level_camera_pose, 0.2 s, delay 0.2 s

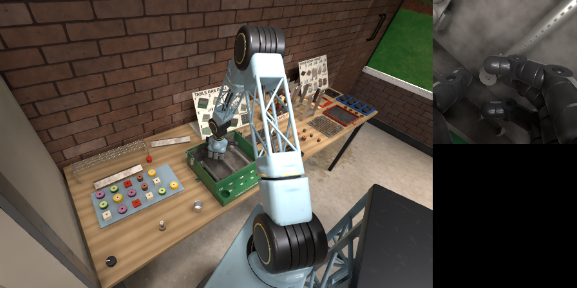R 82 896 866, 4 98 17, -18 18 -97, 42, tips 0 -59 175, 30 -15 153, 0 6 175, -30 -19 145. Base. Camera 947, 6 68 73, 100 -9 0
R521724467504598517482518403042t500500500i500500500m500500500r500500500 B500500500

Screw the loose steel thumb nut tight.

R521724467504598517482518403019t500516501m500491494r500500501
